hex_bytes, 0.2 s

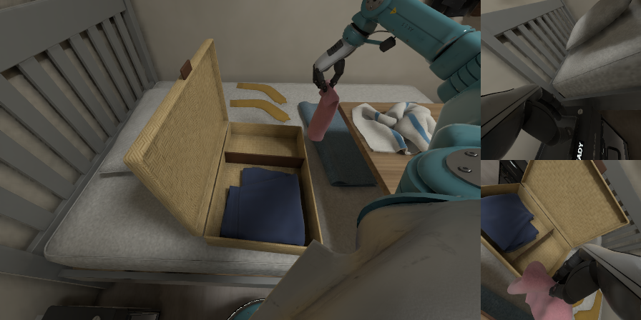R 280 298 564, 26 96 12, -96 25 10, 3, tips 13 29 125, 21 47 124, 4 48 126. L -351 572 -130, -12 98 14, 66 18 -73, 25, tips 15 -27 124, 21 -67 125, 4 -66 125. Base. Head -42 50. Camera 634, 0 77 64, 100 0 0

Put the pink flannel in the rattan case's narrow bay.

8057D884D8247FD7FCFFF800800800800800800800800800800800800800800800BCF800800800800800800800800800800800800800800
